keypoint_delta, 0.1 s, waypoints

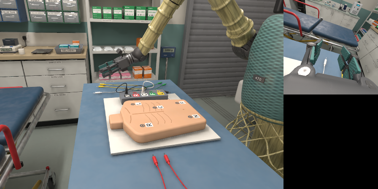R -206 296 995, -89 39 -25, -27 0 96, 59. Base. Camera 435, 1 40 92, 100 -3 0

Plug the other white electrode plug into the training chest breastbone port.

R502520499500511517509511487 B500500500
